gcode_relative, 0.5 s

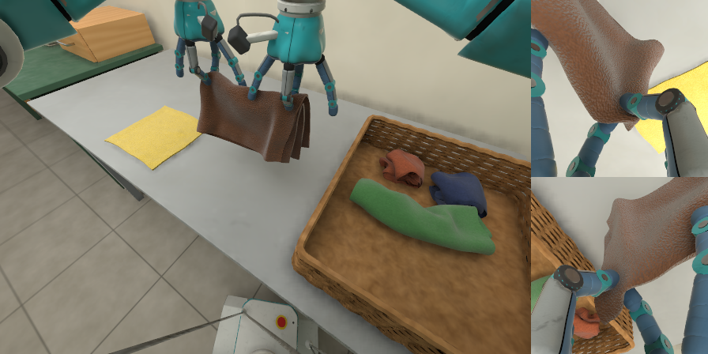R 474 14 243, 0 -1 -100, 98 -20 1, 5, tips 0 -10 120, 76 0 122, 0 9 119, -75 0 122. L 544 191 243, 0 2 -100, -98 20 0, 3, tips 0 9 120, 76 0 122, 0 -8 119, -76 0 122. Base. Head 9 52. Camera 151 11 429, 61 9 -78, 15 -99 0

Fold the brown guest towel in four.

T1 G91 G1 X-4.4 Y-23.0 Z29.6 A0.1 B0.3 C7.5 S0.0
T2 G91 G1 X-25.5 Y-15.0 Z29.9 A-0.3 B-0.3 C7.5 S0.0
